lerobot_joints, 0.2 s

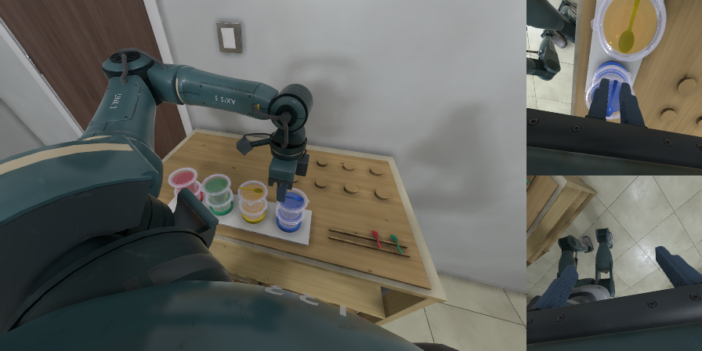R joints 155 64 -113 122 -47 107 -122, 281 -265 337, 0 0 -100, 0 -100 0, 110. L joints 110 65 -105 132 -82 87 5, 331 238 130, -1 0 -100, 87 50 -1, 16. Torso joints 354. Base. Head 45 43. Camera 88 59 467, 52 52 -68, 71 -71 0
{"right_j1.pos": 155.4, "right_j2.pos": 63.8, "right_j3.pos": -113.0, "right_j4.pos": 121.6, "right_j5.pos": -47.3, "right_j6.pos": 106.9, "right_j7.pos": -121.5, "right_grip.pos": 100, "left_j1.pos": 109.6, "left_j2.pos": 65.3, "left_j3.pos": -105.3, "left_j4.pos": 132.0, "left_j5.pos": -81.8, "left_j6.pos": 86.8, "left_j7.pos": 5.4, "left_grip.pos": 15, "t1.pos": 353.8, "forward.pos": 0.0, "left.pos": 0.0, "turn_left.pos": 0.0, "pan.pos": 45.0, "tilt.pos": 43.1}

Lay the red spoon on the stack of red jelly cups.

{"right_j1.pos": 155.4, "right_j2.pos": 63.9, "right_j3.pos": -113.0, "right_j4.pos": 121.6, "right_j5.pos": -47.3, "right_j6.pos": 106.9, "right_j7.pos": -121.5, "right_grip.pos": 100, "left_j1.pos": 110.4, "left_j2.pos": 65.2, "left_j3.pos": -104.5, "left_j4.pos": 131.8, "left_j5.pos": -80.5, "left_j6.pos": 87.7, "left_j7.pos": 5.3, "left_grip.pos": 15, "t1.pos": 353.8, "forward.pos": -0.1, "left.pos": 0.1, "turn_left.pos": 0.0, "pan.pos": 45.0, "tilt.pos": 43.1}
